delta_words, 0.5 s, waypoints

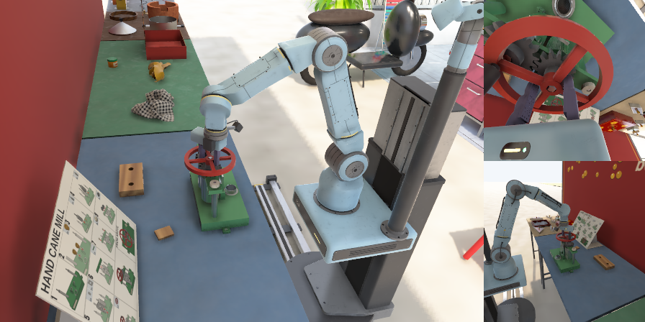R -48 655 950, -1 100 0, 86 1 -51, 42. Base. Camera 1650, 3 57 82, 100 -5 0

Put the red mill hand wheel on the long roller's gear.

R right 5 up 23 tipaway 0 B500500500
